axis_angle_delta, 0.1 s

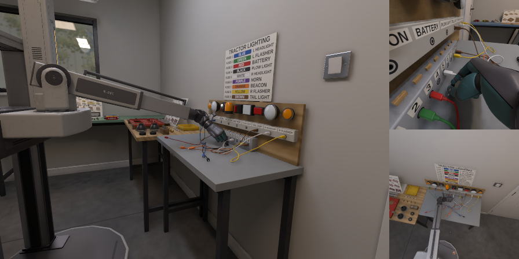R 887 182 806, 61 7 -79, 17 -98 4, 0, tips 17 41 122, 16 62 122, 6 37 87, -8 32 78, -18 32 70. Base. Camera 440 -928 1074, 21 96 -17, 98 -21 2

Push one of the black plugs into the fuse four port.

position: 0.0 0.0 -0.4; rotation: -0.75 0.65 -0.15 0.1; thumb: -0.2 0.2 0.0; index: -0.1 0.1 0.1; middle: 0.0 0.0 0.0; ring: 0.0 0.0 0.0; little: 0.0 0.0 0.0
base: 0.0 0.0 0.0
